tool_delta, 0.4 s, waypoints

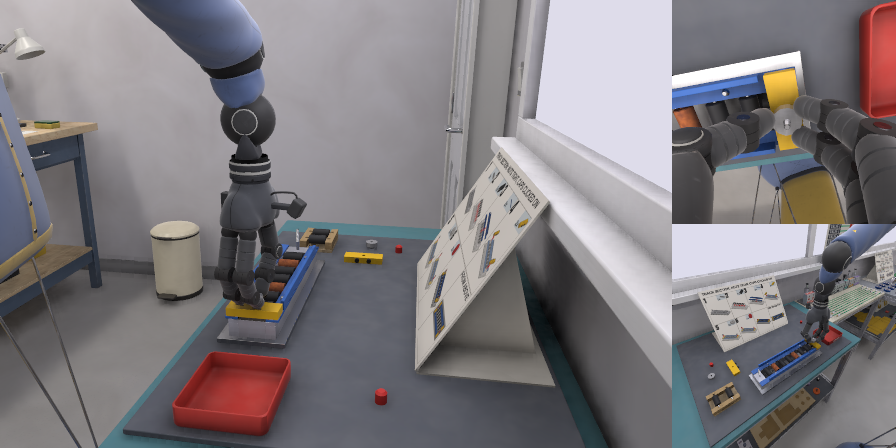R -123 349 759, 0 100 0, -39 0 -92, 15, tips 0 -20 176, 15 18 178, -15 18 177. Base. Camera 442, 0 30 95, 100 -1 0

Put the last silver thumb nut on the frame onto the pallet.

R496502500500499411486t500511496i500491497m500493497 B500500500
